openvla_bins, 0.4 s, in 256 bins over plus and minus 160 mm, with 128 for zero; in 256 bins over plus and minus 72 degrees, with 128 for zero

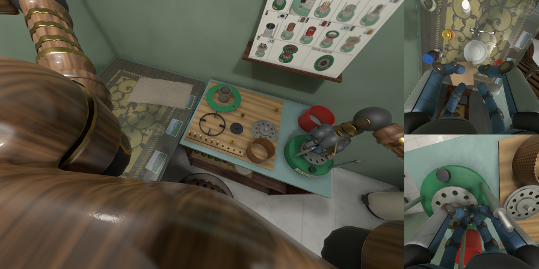R 564 64 704, 1 41 91, -22 -89 40, 7, tips 0 -13 178, 13 0 179, 0 14 178, -13 0 179. L -695 -9 386, 0 42 91, 76 -59 27, 50, tips 0 35 179, 35 0 178, 0 -35 178, -34 0 178. Base. Camera 1557, 0 -42 -91

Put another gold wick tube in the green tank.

127 130 131 128 128 128 0 128 127 128 128 128 128 128 129 129 128 127 127 128 128 128 128 128 128 66 128 128 128 128 128 128 128 128 128 128 128 128 128 128 128
